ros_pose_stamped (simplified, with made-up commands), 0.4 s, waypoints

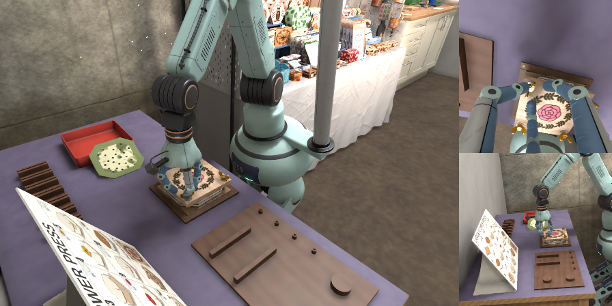R 387 145 75, 0 0 -100, -27 -96 0, 32, tips 0 -20 144, 20 11 146, -28 8 147. Base. Camera 690 650 560, -56 -62 -54, -75 66 1
pose: {position: {x: 0.3867, y: 0.1450, z: 0.0745}, orientation: {x: 0.991, y: -0.136, z: 0.002, w: 0.001}}
gripper: {position: 0.0319}
thumb: {thumb_x: 0.0000, thumb_y: -0.0198, thumb_z: 0.1445}
index: {index_x: 0.0199, index_y: 0.0112, index_z: 0.1463}
middle: {middle_x: -0.0283, middle_y: 0.0076, middle_z: 0.1466}
base: {forward: 0.0000, left: 0.0000, turn_left: 0.000}

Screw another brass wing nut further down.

pose: {position: {x: 0.3818, y: 0.1401, z: 0.0900}, orientation: {x: 0.950, y: 0.311, z: 0.002, w: 0.003}}
gripper: {position: 0.0199}
thumb: {thumb_x: 0.0000, thumb_y: -0.0163, thumb_z: 0.1454}
index: {index_x: 0.0124, index_y: 0.0072, index_z: 0.1449}
middle: {middle_x: -0.0141, middle_y: 0.0083, middle_z: 0.1451}
